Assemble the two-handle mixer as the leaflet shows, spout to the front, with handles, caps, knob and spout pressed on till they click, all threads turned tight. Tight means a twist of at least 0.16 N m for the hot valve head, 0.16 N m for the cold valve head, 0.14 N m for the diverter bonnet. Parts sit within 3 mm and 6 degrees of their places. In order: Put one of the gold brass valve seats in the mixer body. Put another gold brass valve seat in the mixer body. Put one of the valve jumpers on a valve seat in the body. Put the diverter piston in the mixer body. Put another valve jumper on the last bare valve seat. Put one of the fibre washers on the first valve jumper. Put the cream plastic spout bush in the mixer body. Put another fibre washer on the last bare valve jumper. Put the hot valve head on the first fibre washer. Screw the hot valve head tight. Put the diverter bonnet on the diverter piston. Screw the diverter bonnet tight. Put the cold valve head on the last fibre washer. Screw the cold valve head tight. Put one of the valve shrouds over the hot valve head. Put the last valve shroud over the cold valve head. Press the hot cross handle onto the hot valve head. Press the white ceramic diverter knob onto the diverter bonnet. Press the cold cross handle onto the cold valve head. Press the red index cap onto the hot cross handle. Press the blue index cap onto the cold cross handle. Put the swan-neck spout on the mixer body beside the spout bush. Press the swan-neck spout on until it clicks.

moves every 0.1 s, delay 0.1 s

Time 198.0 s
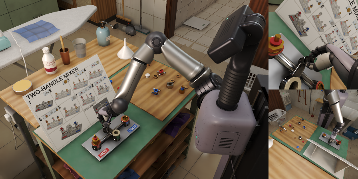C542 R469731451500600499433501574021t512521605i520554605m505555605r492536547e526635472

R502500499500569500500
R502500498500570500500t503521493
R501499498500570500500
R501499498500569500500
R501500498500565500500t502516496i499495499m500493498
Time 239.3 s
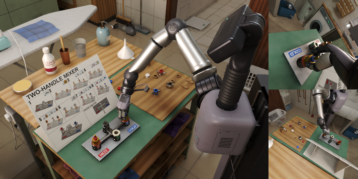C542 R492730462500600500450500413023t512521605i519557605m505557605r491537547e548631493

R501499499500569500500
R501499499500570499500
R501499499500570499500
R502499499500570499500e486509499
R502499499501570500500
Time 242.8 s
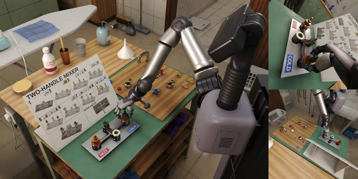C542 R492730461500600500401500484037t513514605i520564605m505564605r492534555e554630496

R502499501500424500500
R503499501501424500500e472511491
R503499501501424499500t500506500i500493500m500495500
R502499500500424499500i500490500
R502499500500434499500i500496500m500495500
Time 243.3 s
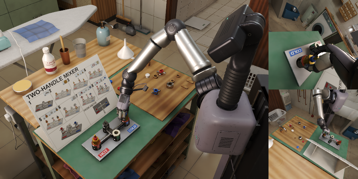C542 R492730462499600501475501403033t513516605i520561605m505562605r492534555e547632493

R501499500499456499500t499500500i500496500m500495500
Ri500501500m500495500
R501499499t500504499i500498500m500498499
Rt501513497i499495499m500496498r500500498
Rt502520495i499491498m500493497
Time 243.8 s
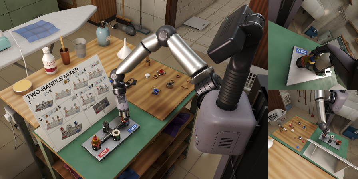C542 R492730462500600500523500403026t513519605i520557605m505558605r492534555e538637489

Rt502519494i499490497m500491496r500500497
Rt502519494i499489497m500490496
Rr500500498
R501499499501511500500r500500498
R501499499501532500500r500500498
R501499499500554500500e528484512
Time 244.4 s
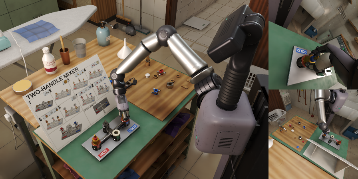C542 R492730462500600500518500402023t513521604i520556605m506557605r492534551e539637490

R501499499500568500500r500500498
R501499499500574500500
R500499499500575500500
R500499499500576500500m499491497r500501498
R501499499500576500500
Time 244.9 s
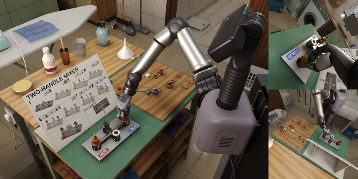C542 R492730462500600500433500426023t512521604i520555605m506557605r492534549e550630494

R501499500500576500500e508507509
R501499500500576500500
R502499500500576499500t504521494r500501499
R502499500501577499500
R502499500501577500500e455507473
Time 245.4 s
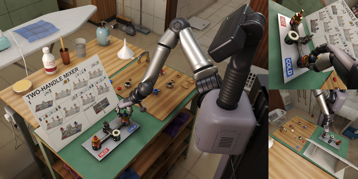C542 R492730462501600499402501521023t512521604i520555605m505557605r492535547e552632496

R502499499501576500500
R502499499501576500500
R502499498501576500500
R502499498501576500500
R501499498501576500500
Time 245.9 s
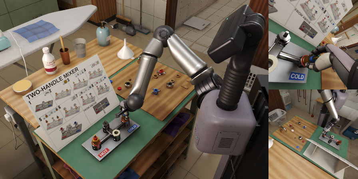C542 R492730462500600499470501595023t513520604i520556605m505556605r492536547e535634484

R501499498500576499500
R501499498500576499500
R501499498500565499500t501512498i499495499m500496499
Rt500501500i500499500m500499500
R501499498500519500500t500499500i500501500m500501500
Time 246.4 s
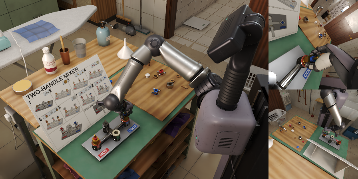C542 R493730462500600500563500578024t513520605i520556605m505557605r492536547e526641478

R501499498500504500500t500497500i500503500m500502500
R501500498500489501500t501497500i500504500m500503500
R500500499500466500500t500495500i500506500m500506500r500499502
R500499499500445501500i500505500r500499504
R500499499500432500500t500498500r500500506
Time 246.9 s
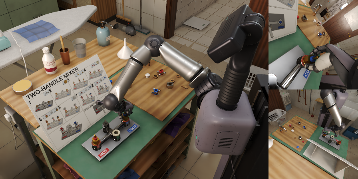C542 R492731462500600499555500584034t513515605i520561605m505562605r492535547e526642478

R500498498500426500500r500500505
R501499498501424500500i500501500r500499505
R501499498500424500500e531487527
R501499498500424500500
R501499497500424500500
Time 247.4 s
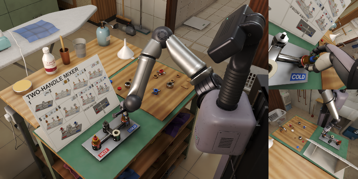C542 R492731462501600500459501591037t513514605i520564605m505564605r492534555e533635483

R501499497500424501500
R502499496500423501500
R502499497500423501500
R502499497500423501500
R501499498500423501500
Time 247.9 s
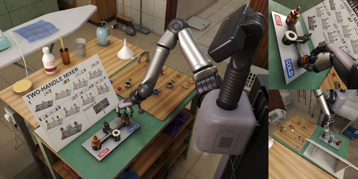C542 R492731462501600500401501510037t513514605i520564605m505564605r492534555e551632495

R501499499500423501500
R502499500500424500500e487497490
R503499501500424500500
R503499501500424499500
R502499500500423499500t499506500i500495500m500495500e464515486
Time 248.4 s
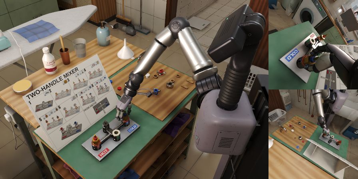C542 R492731461499600500434500425037t513514605i520564605m505564605r492534555e551630494

R502499500500424499500
R502499500500434499500i500495500m500495500
R501499499500457499500t500500499i500494500m500495500
R501499499500478499500t500499500i500495500m500495500
Rt501506499i500497499m500497499
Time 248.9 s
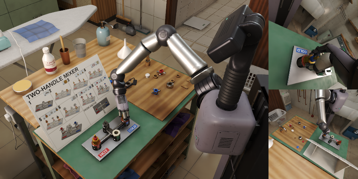C542 R492730462500600500524500403027t513518604i520557606m505558606r492534555e538636489

Rt501514497i499496498m500495497r500500498
Rt502520494i499493497m500492496
Rt502519494i499491497r500500497
Rm500490497
Rr500500498
R502499499500510500500r500500498
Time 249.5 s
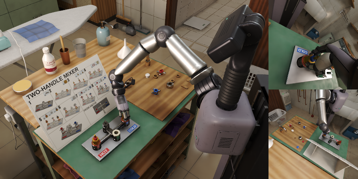C542 R492731462500600500528500404023t513522604i520557605m506558605r492534552e537637488

R501499499500532501500r500500498
R501499499500554501500e529485515
R501499499500568500500t502518495r500500498
R501499499500574500500
R501499499499576500500
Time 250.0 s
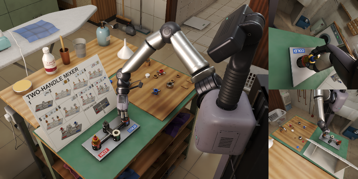C542 R492731462500600501483500401023t512521604i520556605m506557605r492534550e544633491

R501499499499577500500i499492498r500501499
R501499499499577500500
R501499499500577499500e513508512
R502499499500577499500t504520494r500501499
R502499500500577499500
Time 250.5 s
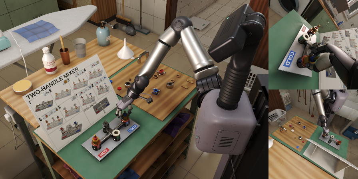C542 R492731462500600500407500464023t511520604i520555604m506557605r492535548e554630496

R502499500501576499500
R502499500501576500500
R502499499501576500500
R502499498501577501500
R501499498501577500500
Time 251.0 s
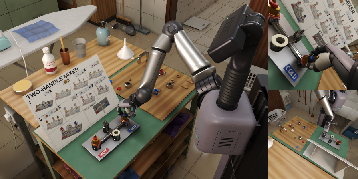C542 R492731462501600499422501563023t512521604i520555605m506557605r492535547e543634491

R501499498501577500500
R501499498501577500500t504520494r500501499
R501499498501576500500
R501499498500576500500
R501499498500565500500t502511497i499496499m499495498
